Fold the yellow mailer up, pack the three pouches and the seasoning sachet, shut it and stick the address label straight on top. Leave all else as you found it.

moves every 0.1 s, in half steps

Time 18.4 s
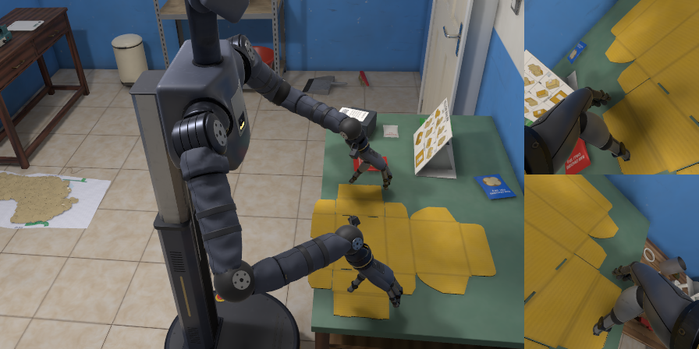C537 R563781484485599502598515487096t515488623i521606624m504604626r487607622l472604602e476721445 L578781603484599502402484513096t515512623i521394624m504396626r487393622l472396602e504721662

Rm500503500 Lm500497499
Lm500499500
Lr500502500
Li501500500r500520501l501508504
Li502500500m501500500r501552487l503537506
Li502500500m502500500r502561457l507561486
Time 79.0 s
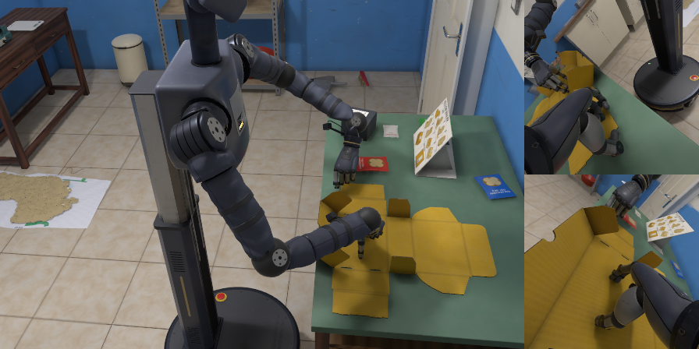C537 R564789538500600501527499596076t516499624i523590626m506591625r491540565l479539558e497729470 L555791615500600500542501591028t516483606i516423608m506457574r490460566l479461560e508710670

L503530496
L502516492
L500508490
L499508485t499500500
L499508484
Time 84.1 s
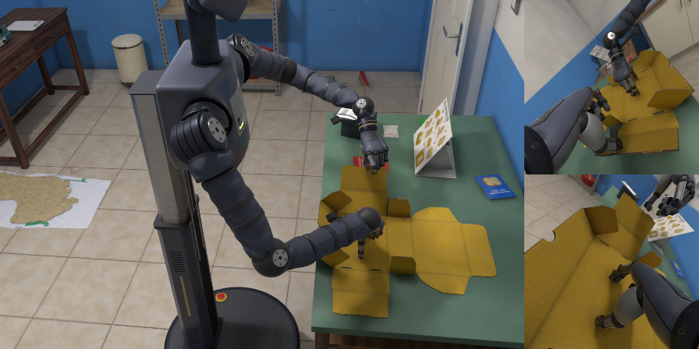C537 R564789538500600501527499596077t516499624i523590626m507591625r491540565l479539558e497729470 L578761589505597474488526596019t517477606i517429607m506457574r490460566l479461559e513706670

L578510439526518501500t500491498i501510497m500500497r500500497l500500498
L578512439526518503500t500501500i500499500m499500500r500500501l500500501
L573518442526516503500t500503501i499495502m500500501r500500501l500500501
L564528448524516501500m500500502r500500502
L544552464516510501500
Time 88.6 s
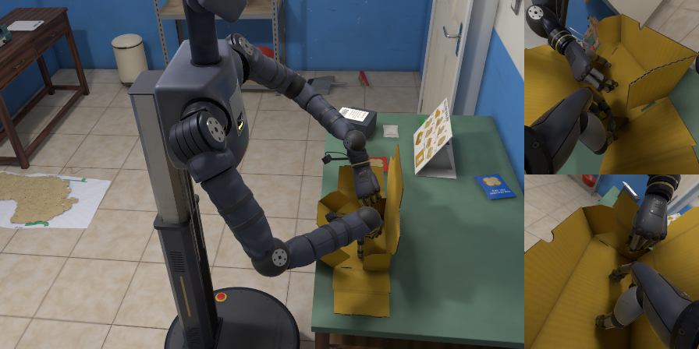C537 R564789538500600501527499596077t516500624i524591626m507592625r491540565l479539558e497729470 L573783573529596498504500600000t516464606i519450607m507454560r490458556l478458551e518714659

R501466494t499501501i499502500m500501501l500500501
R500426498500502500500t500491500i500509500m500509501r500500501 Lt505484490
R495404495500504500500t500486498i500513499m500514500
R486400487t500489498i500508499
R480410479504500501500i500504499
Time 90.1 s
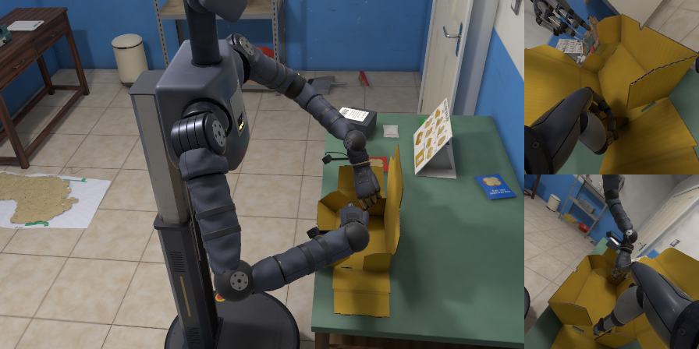C537 R549759522505593537511463592096t515488623i524605624m507606625r491540566l479539559e477722447 L573783573529596498504500600000t516464606i520450607m507454560r490458556l478458551e518714659

hold
hold
R504504499
R506504499
R506504501
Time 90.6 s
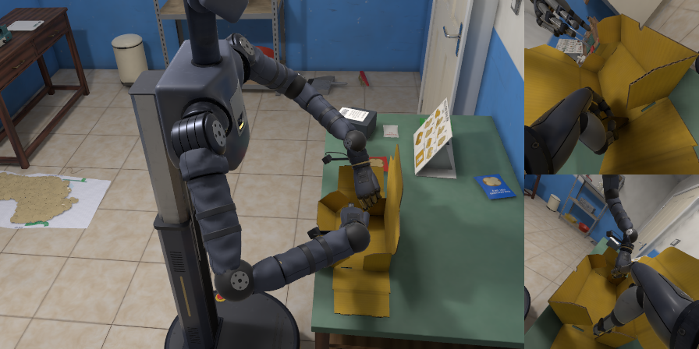C537 R549760521505593537511463592096t515488623i524605624m507606625r491540566l479539559e477722447 L573783573529596498504500600000t516464606i519450607m507455560r490458556l478458551e518714659

R504502501
hold
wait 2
Rt504502501i500503499
Rt525515503i503514494m500509499r500499507l500499502
Rt551550493i507529482m500526493r498507533l500500517
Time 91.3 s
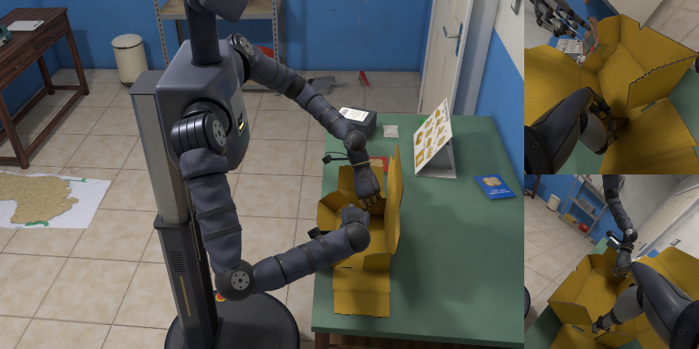C537 R549760522505593537511463592096t523492624i524610623m507609625r491540568l479539560e477722447 L573783573529596498504500600000t516464606i519450607m507455560r490458556l478458551e518714659

Rt551580473i509533474m499537484r492547553l490524542
Rt527577465i507523480m499533480r488598526l476567534
Rt503549473m499524480r489597491l473580503
Rt494522487i502507491r495552479l482555482
Rt495510494r499516484l495519485
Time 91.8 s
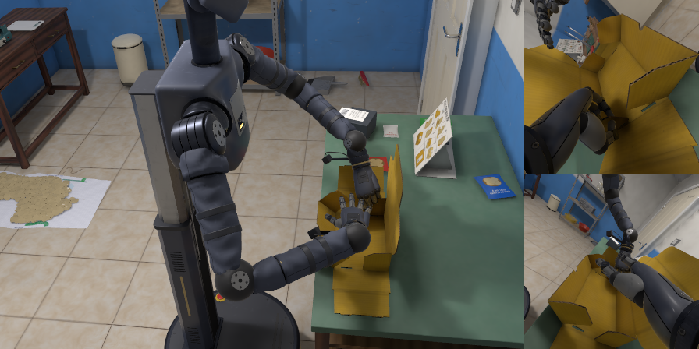C537 R549760522505593537511463592053t571582590i534643597m506656599r477643600l452617590e477722447 L573783573529596498504500600000t516464606i519450607m507455560r490458556l478458551e518714659

Rr500505494l498507492
R497512493504500499500l499504495
R488530481511498496500t500502499
R479544473514498493500t500501499
R477546471514498493500
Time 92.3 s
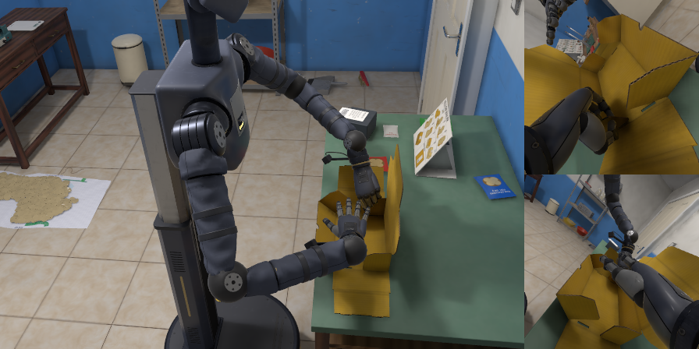C537 R546765518507590543509456590048t569587587i534644596m506657598r477648594l451623583e472724447 L573783573529596498505500600000t516464606i519450607m507455560r490458556l478458551e518714659

R477546471514498493500
R477546473516498493500
R477548473516498491500
R479550473516498491500
R483550476514498493500
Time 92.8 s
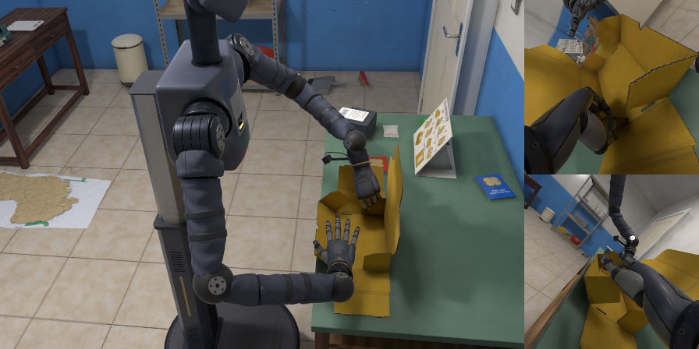C537 R540777511513582556504443582048t569588587i534644596m506657598r477648594l451623583e463728451 L573783573529596498504500600000t516464606i519450607m507455560r490458556l478458551e518714659

R487552483
R493550492
R500544498
R510530500
R521514496
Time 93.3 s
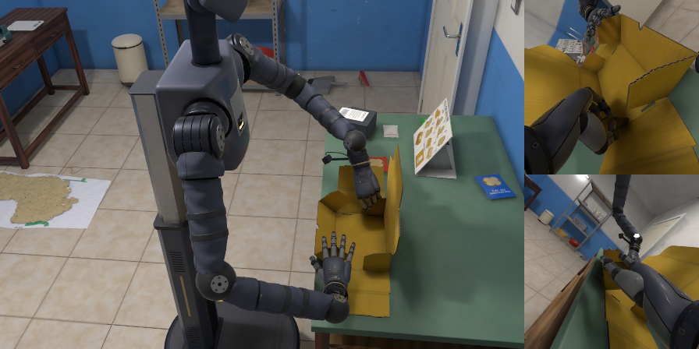C537 R539788509515579559502440580049t569588587i534644596m506658596r477648594l451623583e465731456 L573783573529596498504500600000t516464606i519450607m507455560r490458556l478458551e518714659

R529508496
R533508497i500503496
R533510497m500498503
R531512496m501498503
R531514496
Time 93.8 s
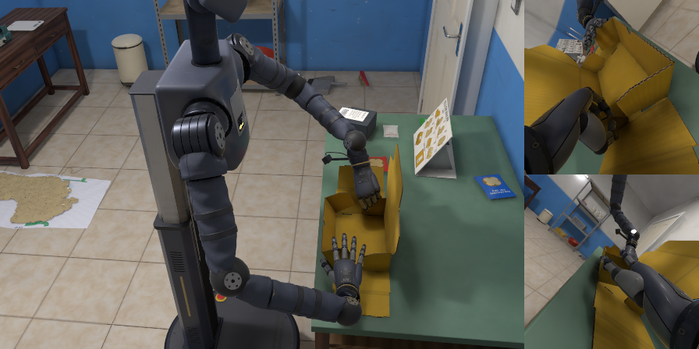C537 R546790507515579559502440580050t569588587i535648590m505658597r477648594l451623583e473732458 L573783573529596498504500600000t516464606i519450607m507455560r490458556l478458551e518714659

R531514496i499498502m501498502 Lt506484492
R531516498i499497504
R531516500499500504500
R530518502i499497505m500501499
R526522501499500506500i499496505m500501499
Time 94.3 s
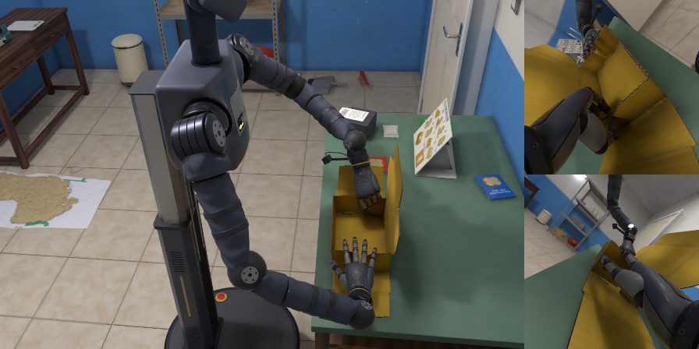C537 R554792507513579560503439579050t569588587i534648589m506656599r477648594l451623583e483732463 L573783573529596498504500600000t517464606i519450607m507455560r490458556l478458551e518714659

R518522502i499495506l500501498
Ri500495506
Ri500496506l498498502
R502514498i500497505l497497502
Ri500496506
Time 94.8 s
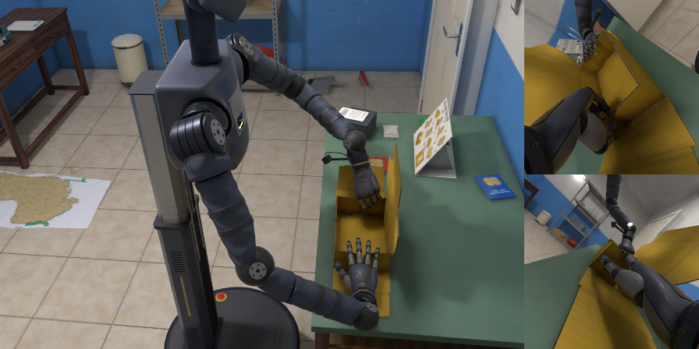C537 R556794507513578561502438579049t569588587i533648591m506657598r477648594l453626580e487731465 L573783573529596498505500600000t517464607i519450607m507455560r490458556l478458551e518714659

Ri501495507l496497502 Lt506486492i504513488m500500502
Lt503493497i502507495
Ri501493508l496497501 Lt500501500i500499500m500500501
Ri501493509 Lt500502500i500498500
Rl497498501 Lt500503500i500497501
Ri502494507l497498501 Lt500504500i499496501
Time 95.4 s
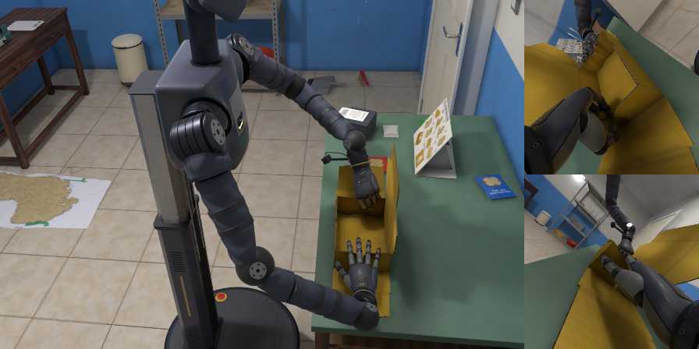C537 R556793508513578561502438578049t569588587i533647591m506657598r477648594l451624581e487731465 L572784574529596499504500600000t517467607i519448607m507454559r490458556l478458551e518714659

Rl497498500 Lt500508500i498487500m500500504r500502502l500501501
Rl497499499 Lt500514500i498483500m499501508r500502506l500500503
Rl498499498 Lt500512499m499502514l500501503
Rl498500498 Lt500506499i499494500m499502514r500501505l501502505
Rl498500497 Lt500497500m500500507r500500505l501502504
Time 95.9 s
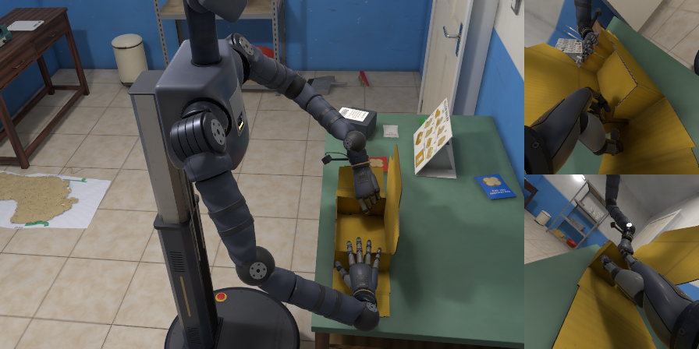C537 R556793508513578561503438578049t569588587i534646593m506657598r477648594l449625580e487731465 L572784574528596499504500600023t516481606i517431608m506457573r490460559l478460555e518714659

Rl498500497 Lt501495500m500500501r500500505l500500503
Rl499500497 Lr500500506l500500502
Rl499500497 Lt500498500r500500506
Rl499501497 Lr500500507
Rl499501497 Lr499500508l501500501
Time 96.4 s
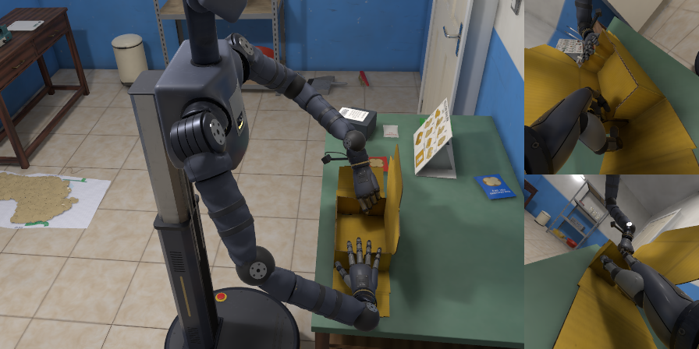C537 R556793508513578561503438579049t569588587i534646593m506657598r477648594l449626579e487731465 L572783574529596498504500600018t517476606i517430608m506457574r490460562l478461558e518714659

Rl500501497 Lr499499509
Rl500501497 L504488503r499499509
Rl500501497 L504456503r500498510e511476517
Ri501494508l500501497 L498434512r500499505
Rl500500498 L484428525r501501498
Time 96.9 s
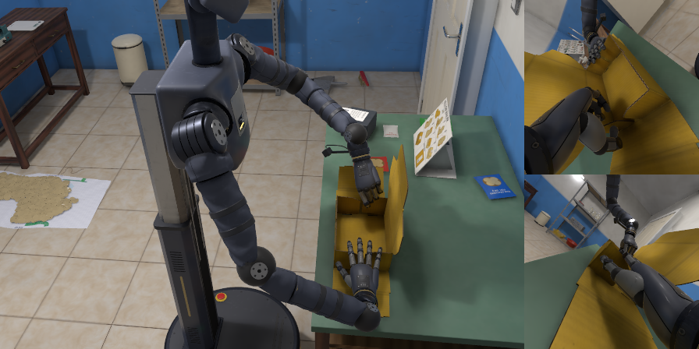C537 R556794508512578561503438578049t569588587i536647591m506657598r477648594l449627577e487732465 L572775575528596499504500600018t517476606i517430608m506457574r490459573l479461559e519710662

Rl500500498 L476430536r501502496
Ri498492511l500500498 L476432538r500502496
Rl501500498 L484454525r500500498
Ri499491511l502500498 L496482509r500500498
Ri499491511
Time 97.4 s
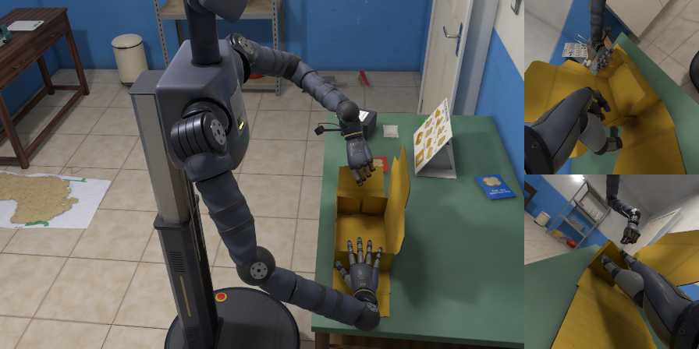C537 R556793508512578561504438578049t569588587i535647592m506657598r477648594l449627576e487732465 L567761582528596499504500600018t517476606i517430608m506457574r490461568l479461559e515702672

Rl502500499 Lr500500499
Ri498492510 Lr500499499
Rl500499503 Li500500501
Rl500498505 Lt501503506i500495508m500500507
Rl500497505 Lt501514515i501482516m499493527
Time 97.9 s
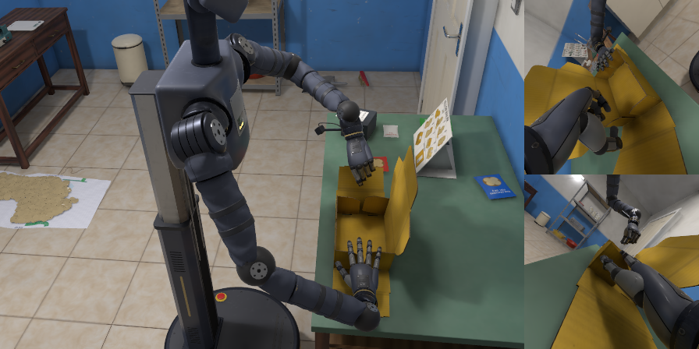C537 R556793508512578561503438578049t569588587i534647592m506657598r477648593l450627576e487732465 L567761582528596499504500600019t517477608i517429611m506457576r490460567l479461559e515702672

Rl500498504 Lt500526516i504471514m499467545
Rr500499500l501496506 Lt498531509i505473506m500444540
Rl501495507 Lt499520502i506487501m501451521
Rr500500499l501495508 Lt499509499m501469504
Rl501495507 Lt499504499i502497500m501487500
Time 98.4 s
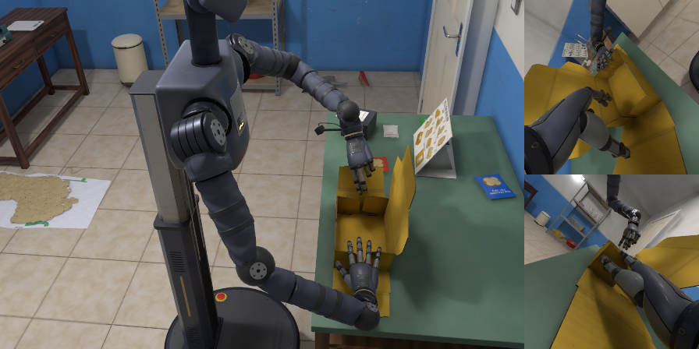C537 R556793508513578562503438578049t569588587i534646594m506657598r478646596l451625579e487732465 L567761582528596498504500600096t516510623i523397625m506399626r490460567l479461559e515702672

Ri499492509r499502496
Rr499502495l501495507
Rr498503494l500495507
Ri500494506r498504492
Ri500495506r499504493l500494507
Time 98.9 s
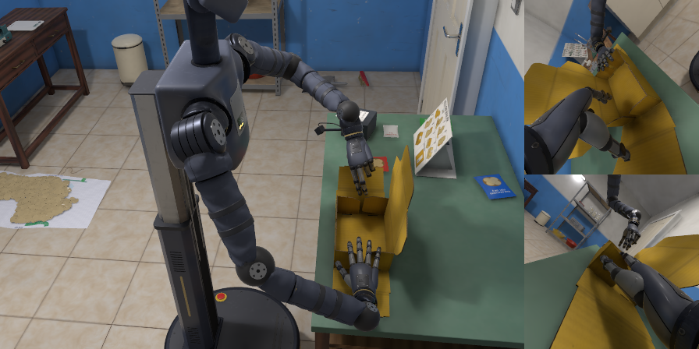C537 R556793508513578562502438578047t569588587i534643596m506657598r477647595l451625580e487732465 L567761582528596498504500600096t515513623i524394624m506394626r490460567l479461559e515702672

Ri500496505r500502497
Ri500496505r501500500l500493508
Ri500495505
Ri500496505
hold
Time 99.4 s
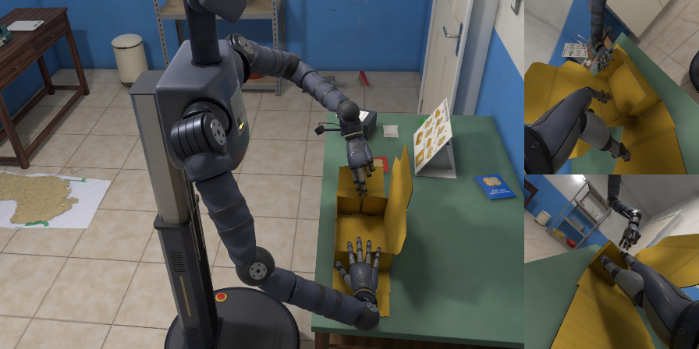C537 R556793508514578561502438578048t569588587i534644595m506657598r477646596l451625581e487732465 L567761582528596498504500600096t515513623i524394624m506394626r490460567l479461559e515702672

Ri501497504r499502497l499493508
Rr499502496
Rl499493509
Rr500502498
Rr500503495
Rr500502497l499492509
Rr500500499
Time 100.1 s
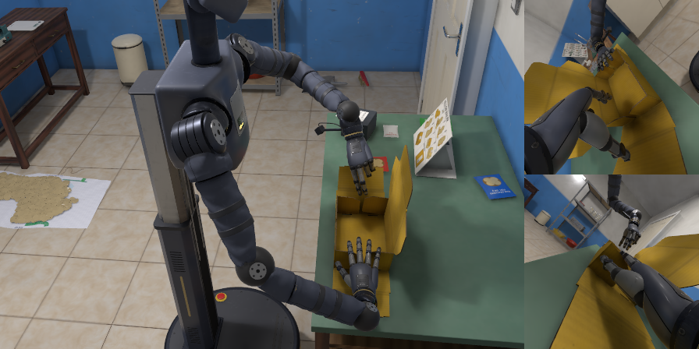C537 R556793508514578561502438578049t569588587i534646594m506657598r477648593l451624581e487732465 L567761582528596498504500600096t515513623i524394624m506394626r490460567l479461559e515702672

Rl499491510
Ri501496505r500500501
hold
hold
Ri501496505
hold
Rl500491510
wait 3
Ri500500499l500500499
Rt500501499i499500500l500500499
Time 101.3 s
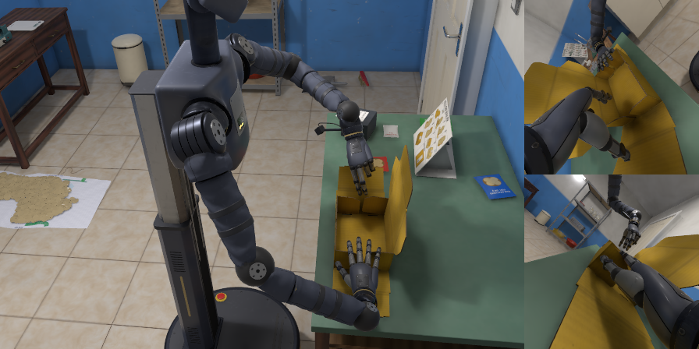C537 R556793508514578561502438578049t569588587i534647592m506657598r477648593l451625581e487732465 L567761582528596498504500600096t515513623i524394624m506394626r490460567l479461559e515702672

Rt497506496i497499502m499500500l500499501
R500512500t497509492i497498503m499498502r502499502l502498503
Rt494511490i496496506m499497503r503500501l503498504
Rt490510493i496494508m499497503r503497504l505498505
Rt490507497i496495507r503497503l505498505
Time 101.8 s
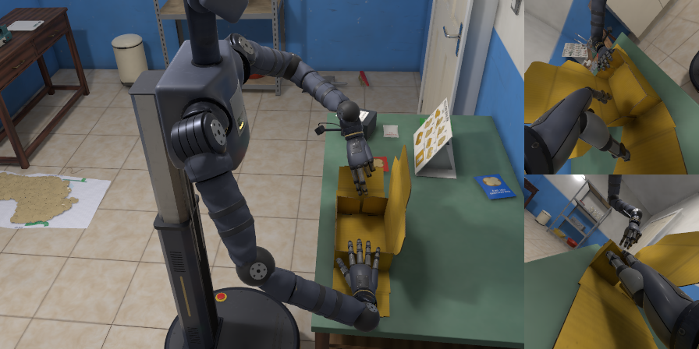C537 R556794508513578561503438579036t563600576i531648590m505654601r480647595l454627577e487732465 L567761582528596499504500600096t515513623i524394624m506394626r490460567l479461559e515702672

Ri496495507r503496504l506497505
Rt497502499i495495507r501499501l505496506
Ri496494507r500500499l505496506
Ri496495506r498501497
Ri497495506r498501497l503496505
